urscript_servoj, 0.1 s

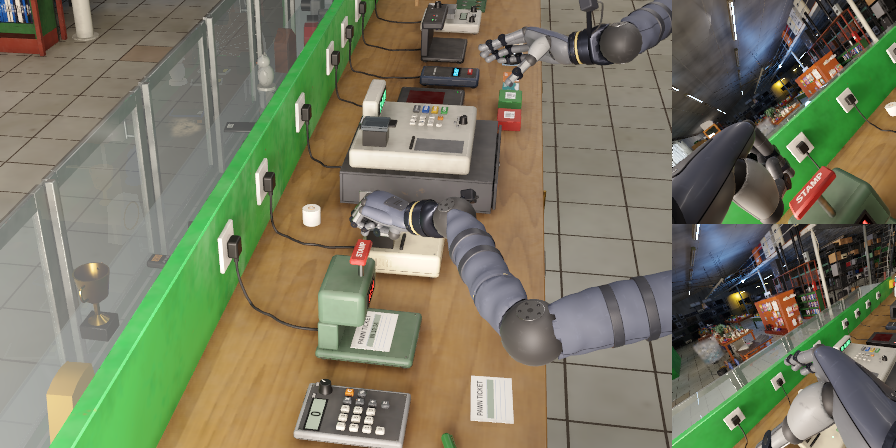R joints 0 119 38 141 61 -77 150, 466 -273 529, 82 31 -48, 45 -87 20, 96, tips 15 -12 123, 21 106 124, 4 106 125, -13 107 122, -28 104 102. L joints 75 17 -80 87 16 -46 65, 686 -81 260, 52 -26 -81, -73 37 -58, 0, tips 22 -44 81, 18 -45 124, 6 -43 74, -10 -40 66, -22 -38 60. Torso joints 814. Camera 452 1442 1143, 16 -86 -49, -98 -18 -1
servoj([0.0004, 2.0693, 0.6613, 2.4545, 1.0701, -1.3364, 2.6231]) # right
rq_move(0) # right
set_thumb([0.015, -0.012, 0.123]) # right
set_index([0.021, 0.106, 0.124]) # right
set_middle([0.004, 0.106, 0.125]) # right
set_ring([-0.013, 0.107, 0.122]) # right
set_little([-0.028, 0.104, 0.102]) # right
servoj([1.3166, 0.2976, -1.3926, 1.5170, 0.2747, -0.8085, 1.1351]) # left
rq_move(255) # left
set_thumb([0.022, -0.044, 0.081]) # left
set_index([0.018, -0.045, 0.124]) # left
set_middle([0.006, -0.043, 0.074]) # left
set_ring([-0.010, -0.040, 0.066]) # left
set_little([-0.022, -0.038, 0.060]) # left
set_torso([0.814])

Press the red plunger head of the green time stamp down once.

servoj([0.0008, 2.0716, 0.6629, 2.4537, 1.0726, -1.3368, 2.6235]) # right
servoj([1.3607, 0.4023, -1.3905, 1.6780, 0.3330, -0.8764, 1.1387]) # left
set_index([0.018, -0.047, 0.125]) # left
set_middle([0.006, -0.044, 0.074]) # left
set_ring([-0.010, -0.040, 0.067]) # left
